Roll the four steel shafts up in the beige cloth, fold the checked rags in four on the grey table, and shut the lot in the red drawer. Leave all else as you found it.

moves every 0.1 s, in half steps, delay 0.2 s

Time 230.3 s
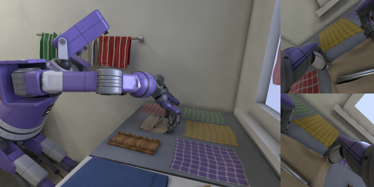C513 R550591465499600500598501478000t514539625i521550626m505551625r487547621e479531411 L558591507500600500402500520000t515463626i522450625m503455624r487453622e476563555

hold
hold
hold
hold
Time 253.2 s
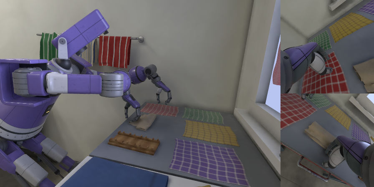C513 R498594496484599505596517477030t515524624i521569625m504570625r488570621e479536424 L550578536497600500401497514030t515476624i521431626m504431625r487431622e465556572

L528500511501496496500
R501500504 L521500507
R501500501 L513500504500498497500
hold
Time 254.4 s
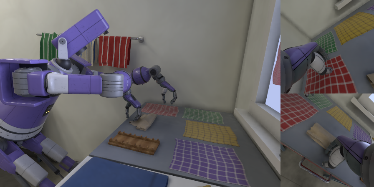C513 R498594497483598506596518477030t515524624i521569625m504570625r488570621e479536424 L557578539500600500401500511030t515476624i521431626m504431625r487431622e468556569

R490502482499504499500
R488500480499504501500
R488500480499504501500
R488500480499504501500
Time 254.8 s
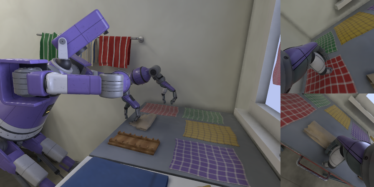C513 R496594494484599505595517475030t515524624i521569625m504570625r488570621e479536422 L557578539500600500401500511030t515476624i521431626m504431625r487431622e468556569

R488500480497504500500
R488500480500504500500
R490500479500504500500
R490500479
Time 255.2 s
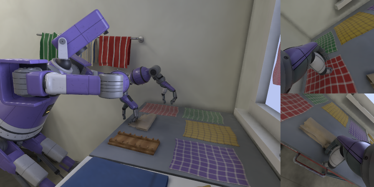C513 R494594490484599505595517472030t515524624i521569625m504570625r488570621e479536419 L557578539500600500401500511030t515476624i521431626m504431625r487431622e468556569

R488500480499504501500
R488500480
R488500483500504500500
R490500485
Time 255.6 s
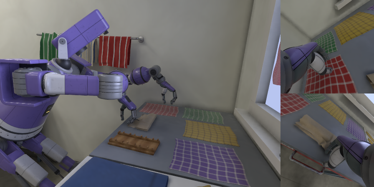C513 R492594485483598505594517470030t515524624i521569625m504570625r488570621e479536415 L557578539500600500401500511030t515476624i521431626m504431625r487431622e468556569

R491500486500502500500
R496500490
R496500496
hold
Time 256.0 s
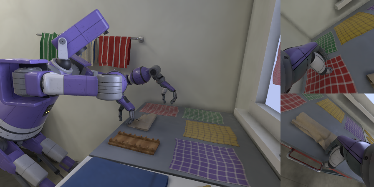C513 R490594483484599506593517468030t515524624i521569625m504570625r488570621e479536413 L557578539500600500401500511030t515476624i521431626m504431625r487431622e468556569

R499500499
hold
hold
R501496501t500504500i500498500m500498500r500498500
R501492501t500506500i500495500m500496500r500496500
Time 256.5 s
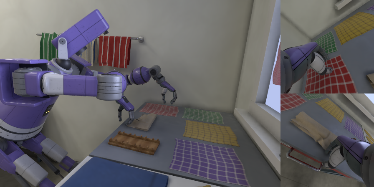C513 R489594482484598506593517468030t515524624i521569625m504570625r488570621e479536412 L557578539500600500401500511030t515476624i521431626m504431625r487431622e468556569

R501484501499502499500m500496500
R503478503i500496500m500496500r500496500
R513476510499498496500t500505499m500499500r500495500
R524478518500496494500t500501500m500499500r500499500
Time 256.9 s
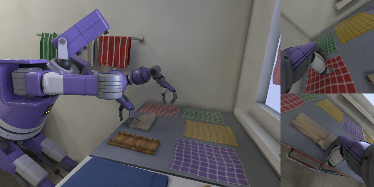C513 R490591483484599505593517467020t515530624i521564625m504566625r488565621e479534413 L557578539500600500401500511030t515476624i521431626m504431625r487431622e468556569

R534484525501496493500t500503499i500498499m500499500
R540488530501496490500t500498500i500499500r500501500
R542490532501496490500i500500501m500499500
R543490530500496492500i500501501
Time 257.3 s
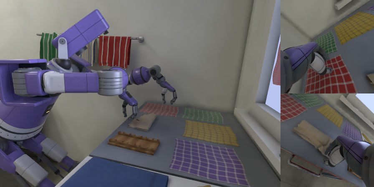C513 R496588487489599505595512470015t515533624i521562625m504564625r488564621e479532417 L557578539500600500401500511030t515476624i521431626m504431625r487431622e468556569

R543494530501498493500
R539498526501498493500
R534504525501498490500
R530508521501500490500
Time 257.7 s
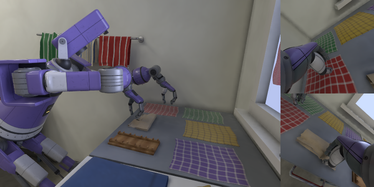C513 R505586493494600505596507472018t515530624i521563626m504564625r488564621e479531423 L557578539500600500401500511030t515476624i521431626m504431625r487431622e468556569

R527510518501500493500e500516520
R524510515500500494500e500522514
R519512510500500494500e500524511
R513516507e500524506 L500500500
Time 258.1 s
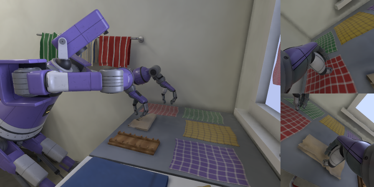C513 R511588497499600505596502472018t515530624i521563626m504564625r488564621e479533426 L557578539500600500401500511030t515476624i521431626m504431625r487431622e468556569

R509516503
R504514501
R503508500
R501506499
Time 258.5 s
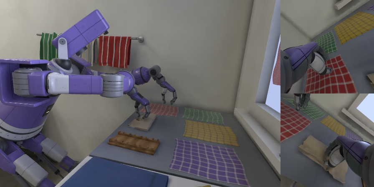C513 R513591498500600505596501472018t515530624i521563626m504564625r488564621e479537427 L557578539500600500401500511030t515476624i521431626m504431625r487431622e468556569

R501504499
hold
hold
R501500499
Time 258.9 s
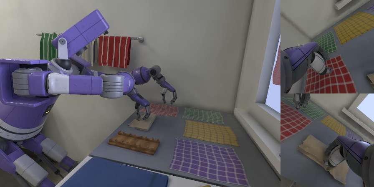C513 R514592498501600505596501472018t515530624i521563626m504563625r488564621e479537427 L557578539500600500401500511030t515476624i521431626m504431625r487431622e468556569

R504500499
R511500497m500500501
R515500495
R520500494
R523500494
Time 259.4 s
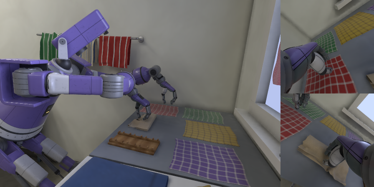C513 R515592497501600505596501472018t515530624i521563626m504564626r488564621e479537427 L557578539500600500401500511030t515476624i521431626m504431625r487431622e468556569

R525500494
R527500492m500501500
R527500492
R524500493
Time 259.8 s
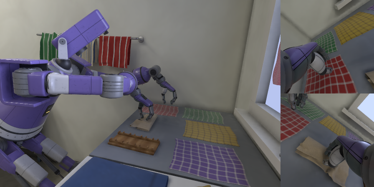C513 R520592496500600505596501472017t515530624i521563626m504563625r488564621e479537427 L557578539500600500401500511030t515476624i521431626m504431625r487431622e468556569

R524500493
R524502493
R523500494
R518500495
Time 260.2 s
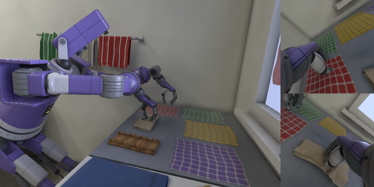C513 R525592495500600505596501472018t515530624i521563626m504563625r488564621e479537426 L557578539500600500401500511030t515476624i521431626m504431625r487431622e468556569

R511500497
R507502498
R504500499
hold
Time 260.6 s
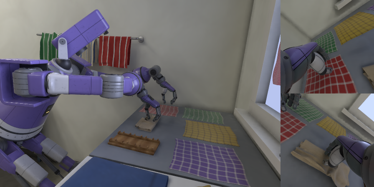C513 R528592494500600505596501472018t515530624i521563626m504563625r488564621e479537426 L557578539500600500401500511030t515476624i521431626m504431625r487431622e468556569

hold
R500502500
hold
R504504499
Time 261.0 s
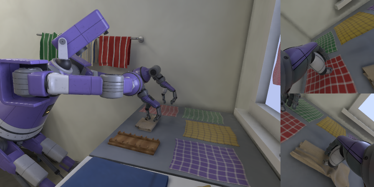C513 R528592494501600505596501472018t515530624i521563626m504563625r488564621e479537426 L557578539500600500401500511030t515476624i521431626m504431625r487431622e468556569

R507504498
R511504497
R515502495t500500501
R517502494
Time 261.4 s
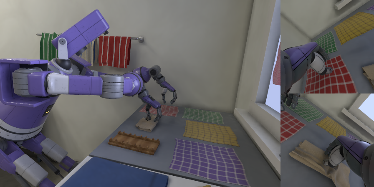C513 R529592493501600505596501472018t515530624i521563626m504563625r488564621e479538426 L557578539500600500401500511030t515476624i521431626m504431625r487431622e468556569

R517502494
R518502495t500502500
R518502495
R518504495
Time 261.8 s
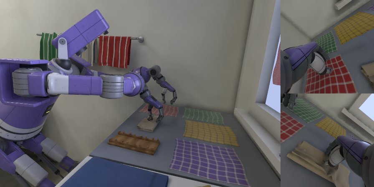C513 R533592492500600505596501472019t515529625i521563626m504563625r488564621e479538427 L557578539500600500401500511030t515476624i521431626m504431625r487431622e468556569

R517504494
R515506495t501502499
R513506496
R510506498
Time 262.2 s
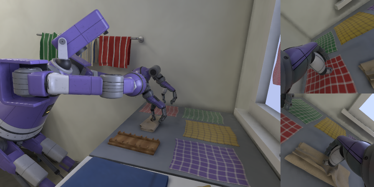C513 R536592491500600505596501472017t515531625i521563626m504563625r488564621e479538427 L557578539500600500401500511030t515476624i521431626m504431625r487431622e468556569

R506502500t500498500
hold
R500500500
hold
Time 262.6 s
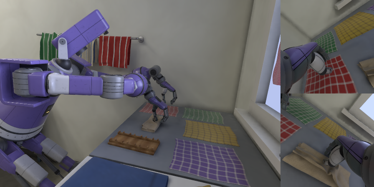C513 R538593491500600505596501472017t515531624i521563626m504563625r488564621e479538428 L557578539500600500401500511030t515476624i521431626m504431625r487431622e468556569

hold
hold
hold
hold
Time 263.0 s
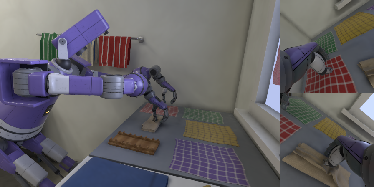C513 R538593491501600505596501472018t515531624i521563626m504563625r488564621e479538428 L557578539500600500401500511030t515476624i521431626m504431625r487431622e468556569

hold
R500500500501500501500
R500500500501500504500
R501498499503500508500
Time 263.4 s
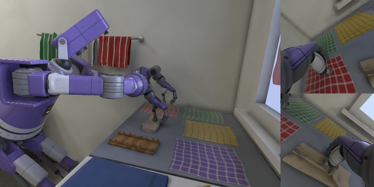C513 R538593491501600505596501472018t515531624i521563626m504563625r488564621e479538428 L557578539500600500401500511030t515476624i521431626m504431625r487431622e468556569

R503498500503500511500
R503498500505500515500
R500498500505500518500
R496496501505500518500
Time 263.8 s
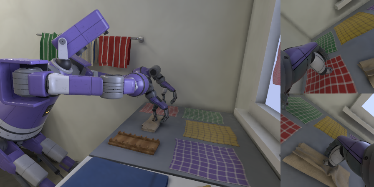C513 R538592491494600507596508472018t515531624i521563626m504564625r488564621e479538428 L557578539500600500401500511030t515476624i521431626m504431625r487431622e468556569

R492496503505500515500
R487498504503500508500
R486498503501500504500
R483500503
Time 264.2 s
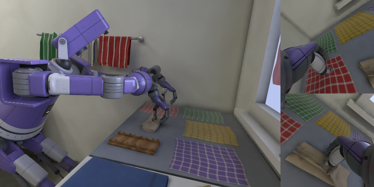C513 R537592491483598510594520473018t515531624i521563626m504564625r488564621e479538430 L557578539500600500401500511030t515476624i521431626m504431625r487431622e468556569

R482498505
R482500505
R482500505
R485500505
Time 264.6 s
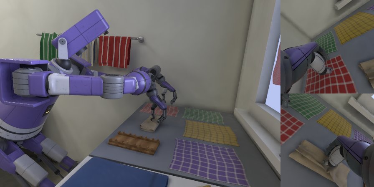C513 R533591492482598511594521473018t515531624i521563626m504564625r488564621e479538428 L557578539500600500401500511030t515476624i521431626m504431625r487431622e468556569

R487500504
R489502503
hold
hold
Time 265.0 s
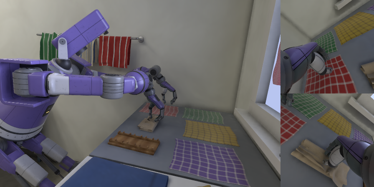C513 R530591493482598511594521473018t515531624i521563626m504563625r488564621e479538427 L557578539500600500401500511030t515476624i521431626m504431625r487431622e468556569

R499500501i500500499
hold
hold
hold
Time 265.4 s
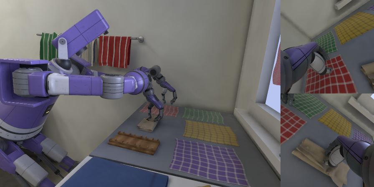C513 R529591493482598511594521473017t515531624i521563625m504563625r488564621e479538427 L557578539500600500401500511030t515476624i521431626m504431625r487431622e468556569

R497500500i500500501
R496502501
R490502502
R485502505
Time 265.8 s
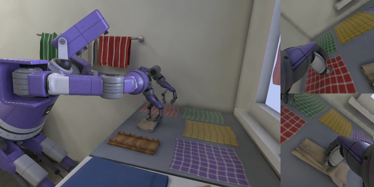C513 R529591493482598511594521473018t515531624i521563625m504563625r488564621e479538427 L557578539500600500401500511030t515476624i521431626m504431625r487431622e468556569

R480502506
R476502507
R473502508i500501500
R472502506
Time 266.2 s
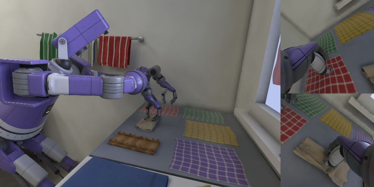C513 R526591494482598511594521473017t515531624i521562626m504563625r488564621e479538427 L557578539500600500401500511030t515476624i521431626m504431625r487431622e468556569

R472500506
R472502509
R473502508
R473502508
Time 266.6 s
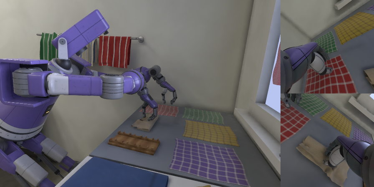C513 R520591496482598511594520473017t515531624i521563626m504563625r488564621e479538426 L557578539500600500401500511030t515476624i521431626m504431625r487431622e468556569

R477500506
R480500506
R486500506
R492502503
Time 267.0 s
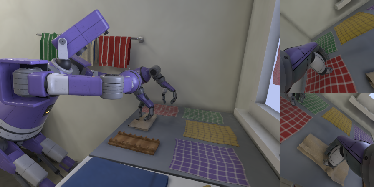C513 R515591497482598511594521473018t515531624i521563626m504564625r488564621e479538426 L557578539500600500401500511030t515476624i521431626m504431625r487431622e468556569

R496502501
hold
hold
hold
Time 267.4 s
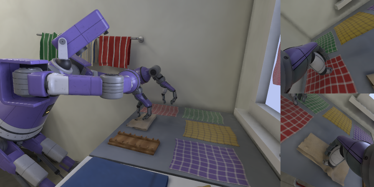C513 R513591498482598511594521473018t515531624i521563626m504563625r488564621e479538426 L557578539500600500401500511030t515476624i521431626m504431625r487431622e468556569

hold
hold
Rm501501500
hold
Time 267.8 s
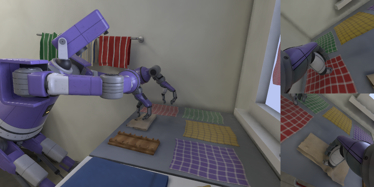C513 R513591498482598511594521473017t515531624i521563626m504563625r488564621e479538426 L557578539500600500401500511030t515476624i521431626m504431625r487431622e468556569

hold
hold
Rm499500501
hold
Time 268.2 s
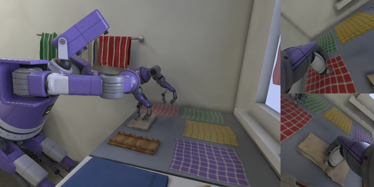C513 R513591498482598511594521473018t515531624i521563625m505563625r488564621e479538426 L557578539500600500401500511030t515476624i521431626m504431625r487431622e468556569

hold
hold
Rm500502501
hold
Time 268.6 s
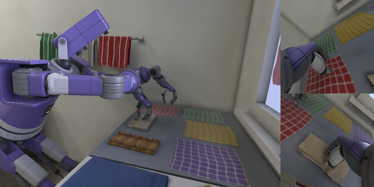C513 R513591498482598511594521473017t515531624i521563625m504562625r488564621e479538426 L557578539500600500401500511030t515476624i521431626m504431625r487431622e468556569

hold
Ri501500499
hold
Rm500503501
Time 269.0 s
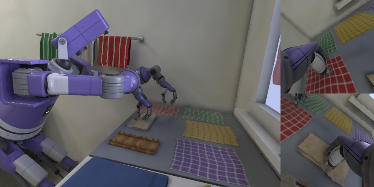C513 R513591498482598511594521473017t515531624i521563625m504562625r488564621e479538426 L557578539500600500401500511030t515476624i521431626m504431625r487431622e468556569

Ri499500501
Ri499500501
hold
hold
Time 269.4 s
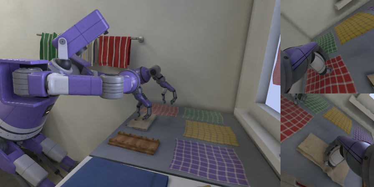C513 R513591498482598511594521473017t515531624i521563625m504563625r488564621e479538426 L557578539500600500401500511030t515476624i521431626m504431625r487431622e468556569

hold
R500500500
R503496500m499503501
R504490499
